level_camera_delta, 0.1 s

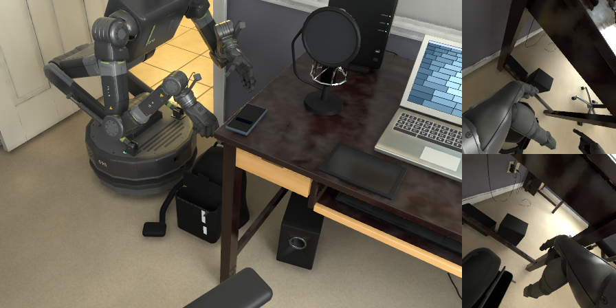R -62 960 1243, 4 100 3, 86 -2 -51, 59, tips 15 -4 124, 15 98 126, 6 44 75, -10 40 66, -21 39 60. L 54 869 1463, -17 39 -90, -83 -56 -9, 96, tips 15 12 123, 21 -106 124, 4 -106 125, -13 -107 122, -28 -104 102. Camera 1506, 1 64 77, 100 -2 0

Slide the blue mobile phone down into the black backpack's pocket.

R511445487488499507501t500500500m500500500r500500500l500500500 L500500500
